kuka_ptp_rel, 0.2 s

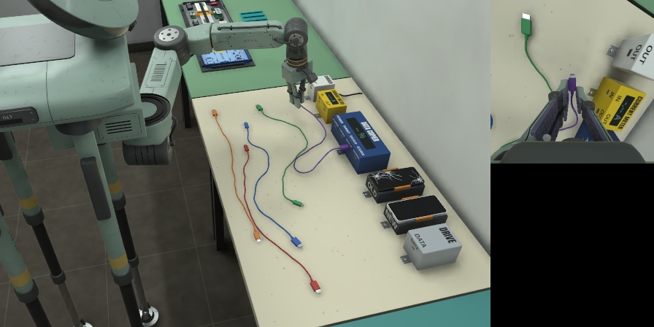R joints -77 102 83 95 -96 -90 -129, 719 269 72, 12 7 -99, 93 34 14, 12. Torso joints 576. Base. Camera 225 -994 972, 18 73 -66, 97 -24 0

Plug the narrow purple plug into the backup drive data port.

PTP_REL {A1 -1.45, A2 0.75, A3 -1.46, A4 8.74, A5 3.15, A6 3.89, A7 -1.62}
GRIP(0.0)
SET_torso({t1 1.9})
